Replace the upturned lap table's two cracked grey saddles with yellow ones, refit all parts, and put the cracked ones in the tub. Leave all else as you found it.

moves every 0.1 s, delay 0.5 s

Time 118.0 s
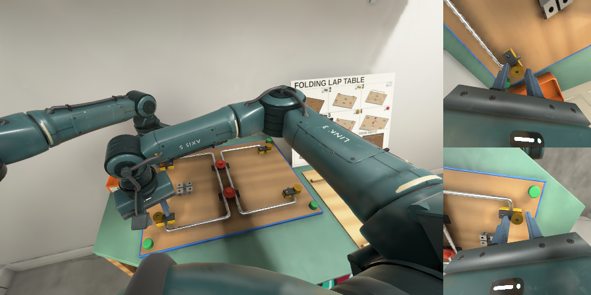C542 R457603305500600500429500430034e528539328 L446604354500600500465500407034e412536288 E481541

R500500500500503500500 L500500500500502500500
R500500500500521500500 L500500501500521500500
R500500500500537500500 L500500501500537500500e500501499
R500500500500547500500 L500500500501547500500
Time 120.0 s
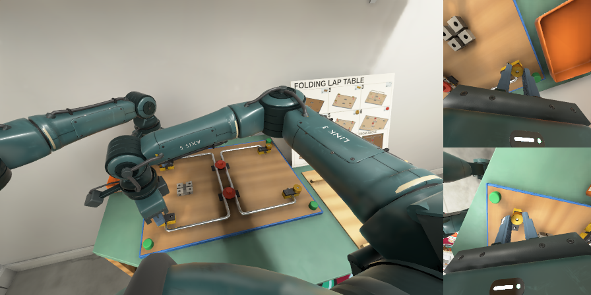C542 R457604305500600500457500590024e528541328 L447605353501600500423501564024e411539288 E481541

R500500500500555499500 L499500500501555500500
R500500500500554499500 L499500501501555500500e500499500
R500500499501555499500 L499500501501555500500
R500500499501555499500 L499500501501554500500
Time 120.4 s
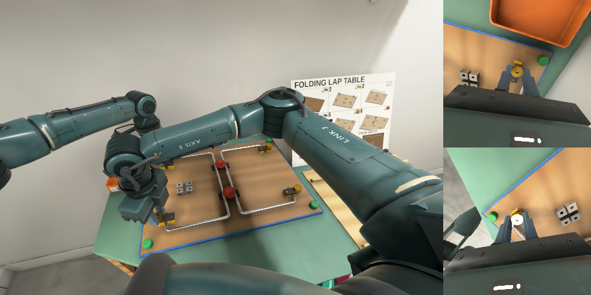C542 R457604305500600500538500593024e529542328 L447604353500600500495500600024e411539288 E481541

R500500499500554499500 L499500501501554500500
R500500499500550500500 L499500501501550500500e499500499
R500500499500541500500 L499500501501541500500
R500500499500525500500 L499500501501525500500
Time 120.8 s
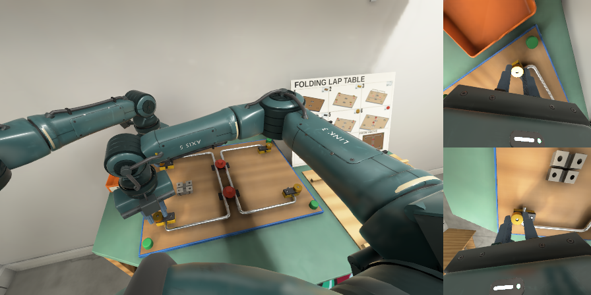C542 R457604305500600500594500535024e529543328 L447604353500600500571500571024e411539288 E481541

L499500501501509500500
hold
hold
R500500500499494500515 L499500501500494500514
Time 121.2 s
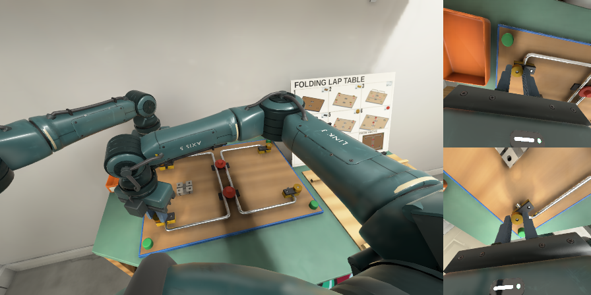C542 R457603305500600500591500459024e529543328 L446604353500600499600500502024e411539288 E481541

R500500499499486500510 L499500501500485500510
R500500500500469500500 L499500501500469500500e500498500
R500500500500453500500 L501500500500454500500
R500500500500447500500 L501500500500447500500
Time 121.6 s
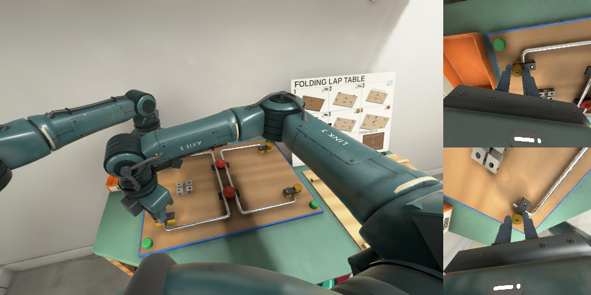C542 R457603305500600500584501446024e529544328 L446604353500600500599500486024e411539288 E481541

R500500500500447500500 L501500499500446500500e499498500
R500500500499446501500 L500500499499445500500
R500500500499445501500 L500500500499445500500e501496500
R500500500500445500500 L500500501499445500500
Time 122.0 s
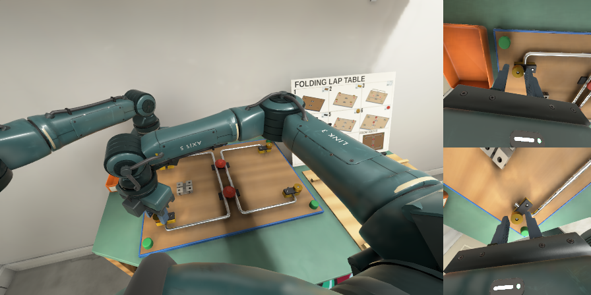C542 R457604305500600500598500478034e529543328 L446604354500600500598500521034e411540288 E481541

R500500500500445500500 L500499500500446500500
R500500500499445500500 L500501499500445500500
R500500500499446500500 L500500500499446500500e501497501
R500500500500445501500 L500500500499445500500
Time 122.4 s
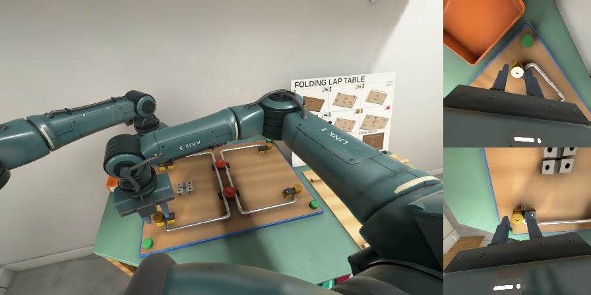C542 R457604305500600500582500557034e529542328 L446604353500600500551500586034e411539288 E481541

R500500500500446501500 L500499501499446500500
R500500501500446500500 L500500500499446500500e500497500
R500500500499446500500 L500500500500446500500
R500500500499445500500 L500500500500445500500
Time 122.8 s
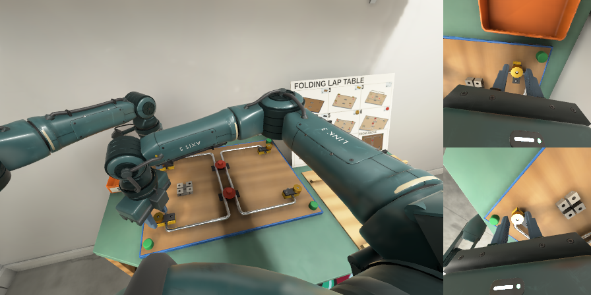C542 R457604305500600500514500599034e528542328 L446605353500600500471500596034e411539287 E481541

R500500500499446501500 L500500500499446500500
R500500500499445501500 L500500500499445500500e501497501
R500500500500446500500 L501500500500446500500
R500500500500445500500 L500500500500445500500
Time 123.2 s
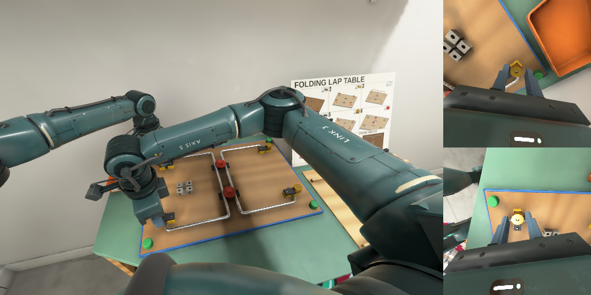C542 R457604305500600500436500577034e528541328 L446604354500600500410500543034e411537288 E481541

R499500500500446500500e499499500 L500501500499446500500e501497500
R500500500499445500500 L500500500499445500500
R500500500499446500500 L500499500500446500500
R500500500500446501500 L499499500500446500500e500496500
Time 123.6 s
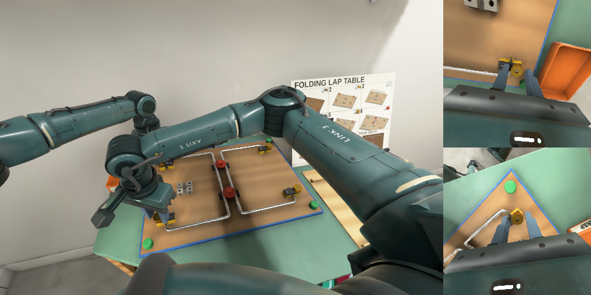C542 R457605305500600500400500505034e528540328 L446605354500600500407500463034e411537288 E481541

R500500500500447501500 L500500500500447500500
R500500500500459500500 L501500500500458500500
R500499500500472500485 L500500500500472500485
R500500500
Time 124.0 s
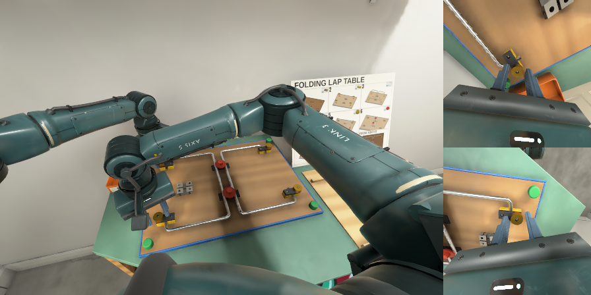C542 R457604305500600500429500430034e528540328 L446604353500600500465500406034e412536288 E481541

R500500500500503500500 L500500500500503500500
R500500500500521499500 L500500501500521500500
R500500500500536499500 L500500501500536500500e501500500
R500500500500547500500 L500500500501547500500
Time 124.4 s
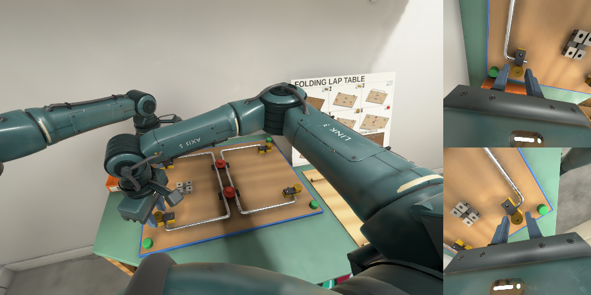C542 R457604305500600500490500400033e528539328 L446604353500600500533500406034e412535288 E481541

R500500500500552500500 L500500500501553500500
R500500500500554500500 L500500500500554500500e500502500
R500500500501555500500 L500500500500554500500
R500500500501555500500 L500500500501555500500e499501499
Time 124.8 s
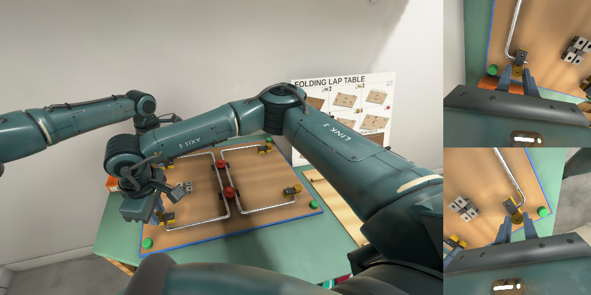C542 R457604305500600500476500403024e528539328 L446604353500600500519500402024e412535288 E481541

R500500500500554499500 L499500500501554499500
R500500500500555499500 L499500500500555499500e499501500
R500500500501555499500 L499500500500555500500
R500500500501554499500 L499500500501554500500
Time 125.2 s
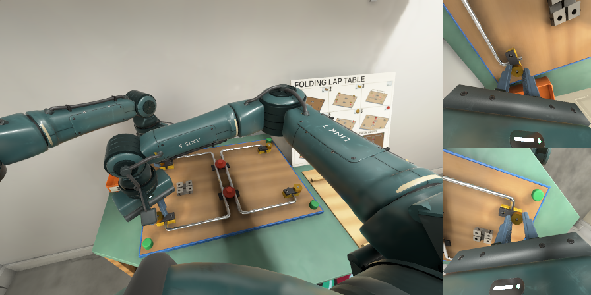C542 R457604305500600500414500449024e528540328 L446605353500600500443500418024e412537288 E481541

R500500500501555499500 L499500500501555500500e499501500
R500500500500555500500e500500500 L499500500501555500500
R500500500500554500500 L499500500501554501500
R500500500501554499500 L499500500501554501500
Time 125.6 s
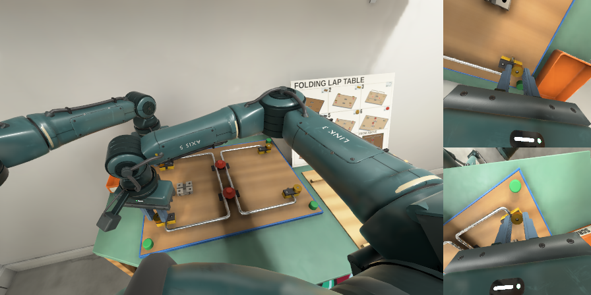C542 R457604305500600500404500529024e528541328 L446605353500600500401500486024e411538288 E481541

R500500500501554499500 L499500500500554500500e500499500
R500500500500554500500 L499500500501554500500
R500500500500554500500 L499500500501555501500
R500500500501554499500 L499500500501554501500
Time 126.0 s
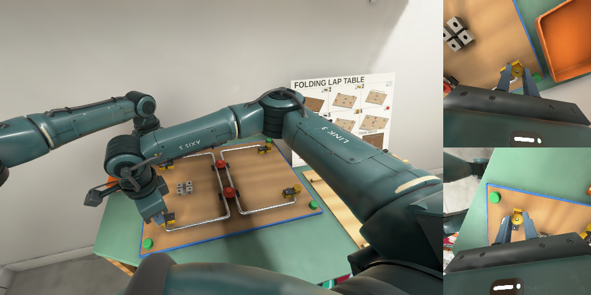C542 R457604305500600500458500591024e529541328 L447605353501600500423500564024e411539287 E481541

R500500500501555499500 L499500500501555500500e500500501
R500500500501555500500 L499500500501554500500
R500500500501555500500 L499500501501555500500
R500500500500554499500 L499500501501555500500e500500500
